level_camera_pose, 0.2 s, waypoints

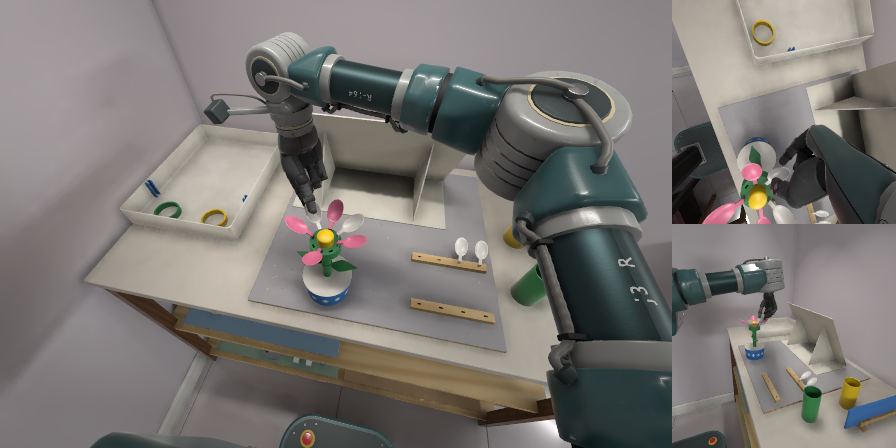R -48 366 338, 33 70 -63, -23 71 66, 10, tips 15 29 124, 15 64 126, 6 43 72, -10 41 62, -21 39 57. Base. Camera 579, 0 78 63, 100 0 0
R488592335533570437477571566010t500500500i500500500m500500500r500500500l500500500 B500500500

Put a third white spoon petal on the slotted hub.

R487590336533570437477571566009m500500502r500500502l500500502
